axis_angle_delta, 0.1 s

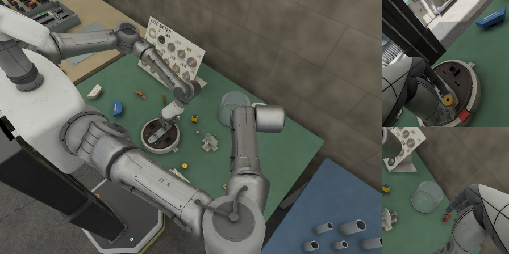R 525 -439 312, 0 0 -100, 87 50 0, 54, tips 11 2 134, 16 99 135, 7 47 80, -11 43 71. L 430 -81 68, 0 1 -100, 95 -31 -1, 15, tips 15 -30 134, 17 -74 135, 7 -49 68, -11 -46 60. Base. Camera 28 -598 1044, 40 36 -84, 68 -73 1

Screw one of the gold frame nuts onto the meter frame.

right position: 0.0 0.0 0.0; gripper: 5.5; thumb: 0.0 0.0 0.0; index: 0.0 0.0 0.0; middle: 0.0 0.0 0.0; ring: 0.0 0.0 -0.1
left position: 0.3 0.0 1.8; rotation: -0.15 -0.14 0.98 2.0; gripper: 1.6; thumb: 0.0 0.2 0.0; index: 0.0 0.1 0.0; middle: 0.0 0.1 0.3; ring: 0.0 0.1 0.3
base: 0.0 0.0 0.0
